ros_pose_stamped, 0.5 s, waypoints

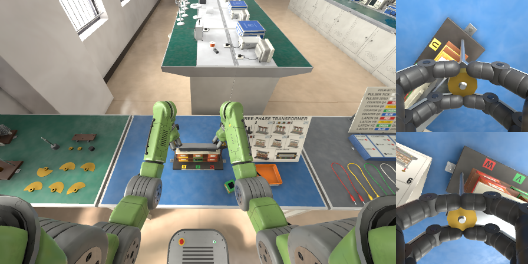R 543 -137 1010, 0 0 -100, -42 91 0, 0, tips 19 -7 129, 18 5 129, -18 8 130, -18 -7 130. L 547 133 1011, 0 0 -100, 79 61 0, 5, tips 18 11 130, 18 -10 130, -18 -5 129, -18 8 130. Base. Head 0 52. Camera 111 -2 1687, 61 0 -79, 0 -100 0
right_pose: {position: {x: 0.5433, y: -0.1366, z: 1.0096}, orientation: {x: 0.214, y: -0.977, z: -0.002, w: 0.001}}
right_gripper: {position: 0.0000}
right_thumb: {thumb_x: 0.0186, thumb_y: -0.0069, thumb_z: 0.1289}
right_index: {index_x: 0.0184, index_y: 0.0051, index_z: 0.1292}
right_middle: {middle_x: -0.0184, middle_y: 0.0082, middle_z: 0.1297}
right_ring: {ring_x: -0.0184, ring_y: -0.0073, ring_z: 0.1298}
left_pose: {position: {x: 0.5470, y: 0.1325, z: 1.0105}, orientation: {x: -0.442, y: -0.897, z: 0.001, w: 0.001}}
left_gripper: {position: 0.0052}
left_thumb: {thumb_x: 0.0184, thumb_y: 0.0112, thumb_z: 0.1298}
left_index: {index_x: 0.0184, index_y: -0.0099, index_z: 0.1303}
left_middle: {middle_x: -0.0184, middle_y: -0.0051, middle_z: 0.1286}
left_ring: {ring_x: -0.0184, ring_y: 0.0076, ring_z: 0.1298}
base: {forward: 0.0000, left: 0.0000, turn_left: 0.000}
head: {pan: 0.000, tilt: 0.909}

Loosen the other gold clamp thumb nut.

right_pose: {position: {x: 0.5442, y: -0.1357, z: 1.0110}, orientation: {x: 0.697, y: -0.717, z: -0.002, w: 0.001}}
right_thumb: {thumb_x: 0.0183, thumb_y: -0.0025, thumb_z: 0.1261}
right_index: {index_x: 0.0184, index_y: -0.0017, index_z: 0.1260}
right_middle: {middle_x: -0.0184, middle_y: 0.0000, middle_z: 0.1247}
right_ring: {ring_x: -0.0184, ring_y: 0.0026, ring_z: 0.1242}
left_pose: {position: {x: 0.5461, y: 0.1331, z: 1.0107}, orientation: {x: 0.095, y: -0.996, z: 0.000, w: 0.001}}
left_gripper: {position: 0.0000}
left_thumb: {thumb_x: 0.0183, thumb_y: 0.0057, thumb_z: 0.1262}
left_index: {index_x: 0.0184, index_y: 0.0007, index_z: 0.1243}
left_middle: {middle_x: -0.0184, middle_y: 0.0004, middle_z: 0.1251}
left_ring: {ring_x: -0.0184, ring_y: -0.0004, ring_z: 0.1249}
base: {forward: 0.0000, left: 0.0001, turn_left: 0.000}
